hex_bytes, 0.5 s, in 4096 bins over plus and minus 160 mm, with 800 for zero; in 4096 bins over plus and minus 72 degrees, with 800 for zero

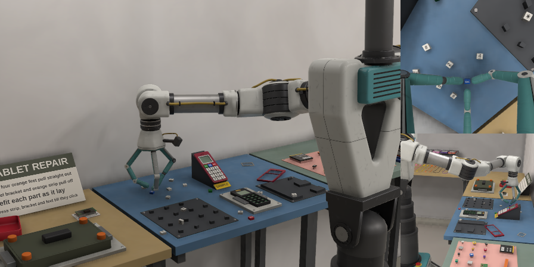R -147 613 1578, 0 100 0, -71 0 -71, 21, tips 0 -17 168, 15 8 168, -14 9 167. Base. Camera 608, 0 26 97, 100 1 0

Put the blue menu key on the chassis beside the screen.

7ED80A899800800800E14800800800800800800800800800800800800
